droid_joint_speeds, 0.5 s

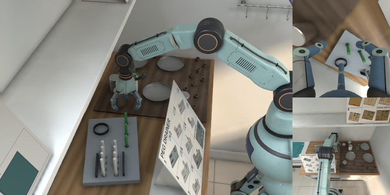R joints 5 47 66 1 59 -109, 637 -50 114, 4 1 -100, -23 97 0, 84, tips 0 -50 147, 43 25 146, -43 25 146. Torso joints 310. Base. Camera 328 1128 1148, 14 -76 -64, -99 -17 -2

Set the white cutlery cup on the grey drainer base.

[0.33, 0.02, -0.17, -0.02, -0.02, -0.39, 0.39, 0.000, 0.000, 0.000, 0.000, 0.000, 0.000, 0.000, 0.000, 0.000, 0.000, 0.000, 0.000, 0.000]
